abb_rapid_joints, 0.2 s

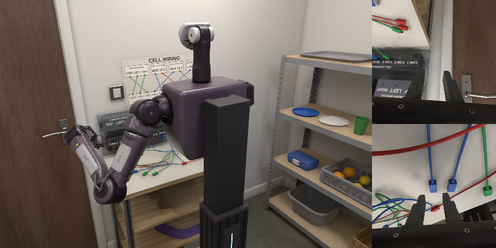R joints 84 23 -125 46 -68 52 -20, 519 -222 59, -37 39 -84, -73 -69 0, 29. L joints -14 32 35 120 -70 -30 60, 488 368 209, 74 -18 -64, 23 97 0, 31. Torso joints 786. Base. Camera -787 538 792, 82 -45 -36, -49 -87 -2
T_ROB_R: MoveAbsJ [83.6,23.5,-125.5,45.6,-68.5,51.9,-20.3], vmax, fine, tool0;
T_ROB_R: g_MoveTo 28.8;
T_ROB_L: MoveAbsJ [-13.8,32.3,34.6,120.5,-70.4,-29.7,59.6], vmax, fine, tool0;
T_ROB_L: g_MoveTo 30.7;
Set_torso [786.1];
Set_base [0.0,0.0,0.0];

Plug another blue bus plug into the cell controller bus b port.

T_ROB_R: MoveAbsJ [83.0,23.6,-124.8,46.0,-68.0,51.1,-19.8], vmax, fine, tool0;
